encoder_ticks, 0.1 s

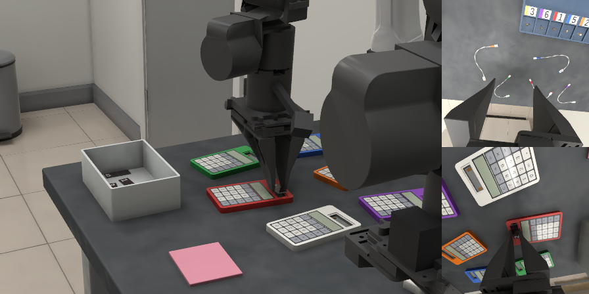R joints 20 10 116 53 91 111, 345 -157 21, 1 -1 -100, 100 -2 1, 14. L joints 2 26 75 80 91 2, 400 292 112, -1 2 -100, -1 100 2, 75. Camera 744 605 434, -35 -85 -39, -93 38 1
2272,2166,3372,2651,3083,3311,14,2066,2343,2899,2959,3084,2076,75

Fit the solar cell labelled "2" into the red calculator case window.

2272,2166,3372,2651,3083,3311,13,2066,2343,2899,2959,3084,2076,75
